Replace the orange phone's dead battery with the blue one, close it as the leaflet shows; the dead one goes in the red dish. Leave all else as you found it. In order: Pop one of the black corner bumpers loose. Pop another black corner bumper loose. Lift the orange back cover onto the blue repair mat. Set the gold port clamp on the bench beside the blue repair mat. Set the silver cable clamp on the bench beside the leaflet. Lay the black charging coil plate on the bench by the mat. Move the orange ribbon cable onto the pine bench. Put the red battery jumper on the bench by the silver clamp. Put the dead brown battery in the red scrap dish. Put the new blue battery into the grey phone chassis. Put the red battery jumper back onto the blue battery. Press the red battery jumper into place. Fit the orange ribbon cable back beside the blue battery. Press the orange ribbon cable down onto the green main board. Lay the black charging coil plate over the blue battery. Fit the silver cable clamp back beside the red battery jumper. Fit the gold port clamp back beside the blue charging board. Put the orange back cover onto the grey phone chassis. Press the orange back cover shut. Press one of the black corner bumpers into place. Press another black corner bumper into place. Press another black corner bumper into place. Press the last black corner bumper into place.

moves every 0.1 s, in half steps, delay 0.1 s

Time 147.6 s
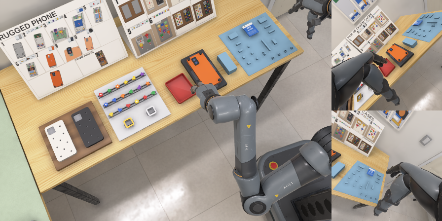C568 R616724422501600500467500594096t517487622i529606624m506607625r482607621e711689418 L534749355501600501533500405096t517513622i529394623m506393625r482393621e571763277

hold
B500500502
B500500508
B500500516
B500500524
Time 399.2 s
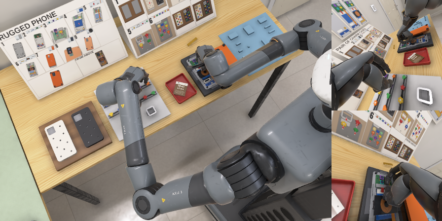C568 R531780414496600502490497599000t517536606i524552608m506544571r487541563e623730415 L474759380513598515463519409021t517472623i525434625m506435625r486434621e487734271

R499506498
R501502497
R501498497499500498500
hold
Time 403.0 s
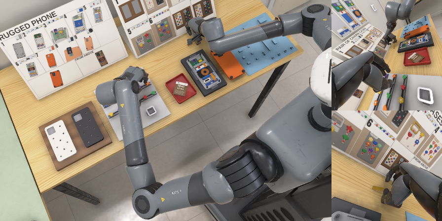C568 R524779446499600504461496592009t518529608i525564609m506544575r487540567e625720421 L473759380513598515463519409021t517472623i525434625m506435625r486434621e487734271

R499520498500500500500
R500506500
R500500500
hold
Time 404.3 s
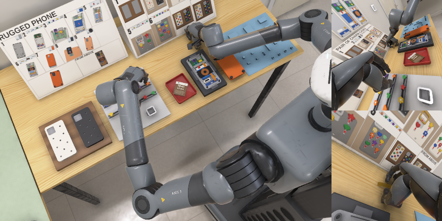C568 R524786445497600503461496592008t518529607i525564609m506544575r487540567e625723419 L473759380513598515463519409021t517472623i525434625m506435625r486434621e487734271

Rt500501500i500497500
Rt500504500i500495500
hold
Ri500495500
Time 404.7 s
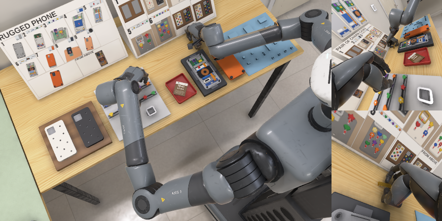C568 R524786445497600503461496592003t518532607i525559609m506544575r487540567e625723419 L473759380513598515463519409021t517472623i525434625m506435625r486434621e487734271

Rt500502500i500495500
Rt500502500i500495500
Rt500498500i500499500
Rt500500499i500498498r500500499
Rt500502499i500497498m500500497r500500497
R500500500t500503499
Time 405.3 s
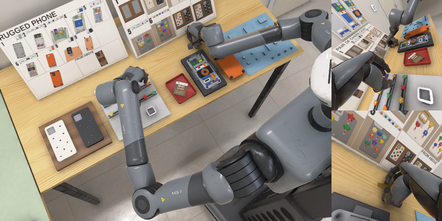C568 R524786445497600503461496592001t518532607i525555608m506544575r487540566e625723419 L473759380513598515463519409021t517472623i525434625m506435625r486434621e487734271

Rt501504499i500497499m500500497r500500497
Rm500500497r500500497
Rm500500497
Ri500497499m500500497r500501498
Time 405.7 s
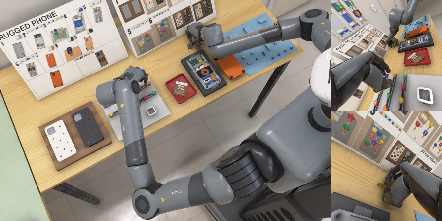C568 R524786445497600503461496592000t517533607i525555608m506544571r487540563e625723419 L473759380513598515463519409021t517472623i525434625m506435625r486434621e487734271

hold
hold
R500486500
R500472500
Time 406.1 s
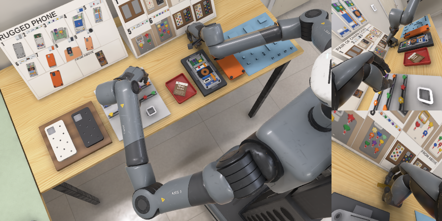C568 R524786445497600503462496592000t518534607i525554608m506544568r487541561e625723419 L473759380513598515463519409021t517472623i525434625m506435625r486434621e487734271

R500464500498500501500t500504499i500497499
R500464500e504480509
R502464499498500501500
R502468492498502501500
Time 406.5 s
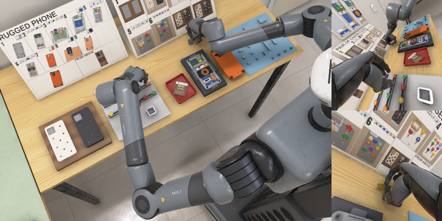C568 R524777445496600502462497592000t517535607i525554609m506544568r487541561e627719421 L473759380513598515463519409021t517472623i525434625m506435625r486434621e487734271

R512478468497506499500
R523488440499508498500
R528494419500510500500
R532498410500512500500e510514493
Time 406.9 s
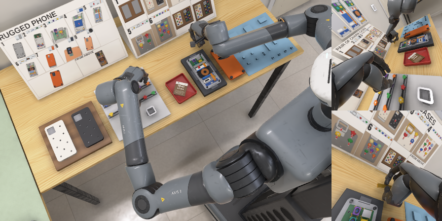C568 R528774434496600501467498594000t517535607i525554609m506544568r487541561e629721421 L473759380513598515463519409021t517472623i525434625m506435625r486434621e487734271

R534500406499512498500e502516492
R533500404501512497500e497524488
R533502404501512497500e492530484
R533502404499512498500e486532483
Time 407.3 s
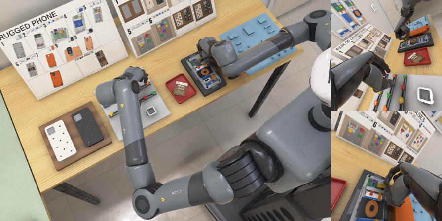C568 R535774413497600502476497597000t517535607i525554609m506544568r487541561e630725418 L473759380513598515463519409021t517472623i525434625m506435625r486434621e487734271

R533502404499514498500e482534480
R532502410501512497500e480534477
R524510434499508498500e484528479
R514520460499506498500
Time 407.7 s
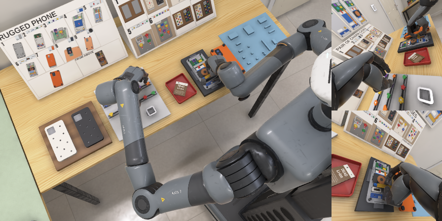C568 R541774396497600502483498599000t517535607i525554609m506544568r487541561e627731415 L473759380513598515463519409021t517472623i525434625m506435625r486434621e487734271

R507516481
hold
hold
hold
R498506501501502502500
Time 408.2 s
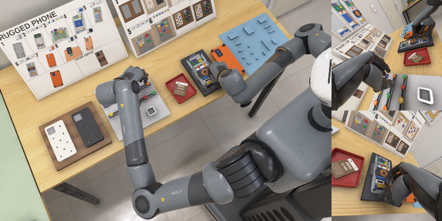C568 R543777393498600502485498599000t517535607i525554609m506544568r487541561e626734413 L473759380513598515463519409021t517472623i525434625m506435625r486434621e487734271

R499514503499504503500
R501516502499504503500
R500512500
hold
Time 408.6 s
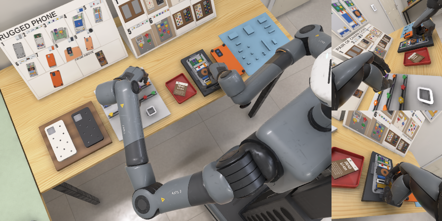C568 R542779393496600502488498599000t517535607i525553609m506544568r487541561e626735412 L473759380513598515463519409021t517472623i525434625m506435625r486434621e487734271

hold
hold
hold
R503502501500498500500
hold
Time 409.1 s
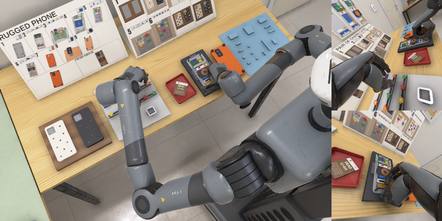C568 R542779393496600502487498599000t517535607i525553609m506544568r487541561e627735412 L473759380513598515463519409021t517472623i525434625m506435625r486434621e487734271

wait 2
R500506500m500500501r500500501
R500510500m500500502
R500514500m500500503r500499502
R500518500
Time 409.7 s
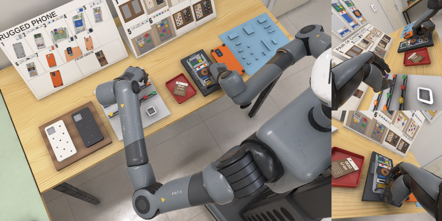C568 R542779393495600502487497599000t517535606i525553608m506544569r487541562e627735412 L474759380513598515463519409021t517472623i525434625m506435625r486434621e487734271

R501522502
R501524502t501503500r500500501
Ri500496499
R503522501
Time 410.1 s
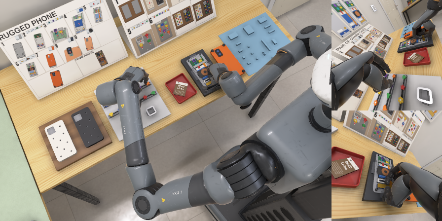C568 R542780393495600502487497599000t517534605i525553607m506544571r487541563e627735412 L474759380513598515463519409021t517472623i525434625m506435625r486434621e487734271

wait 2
R503516501
R503510501
R501504502
R501500502
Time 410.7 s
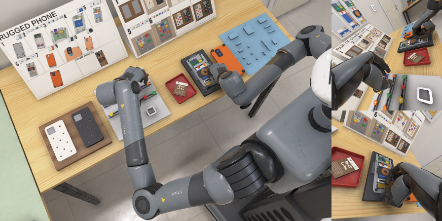C568 R542780393495600502487498599000t517534606i525553608m506544571r487541563e627735412 L473759380513598515463519409021t517472623i525434625m506435625r486434621e487734271

R502500499
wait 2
Ri500497498
Rt500501500i500499500
Rt500499500i500501500
Rt500498500
Rt500497500i500503500
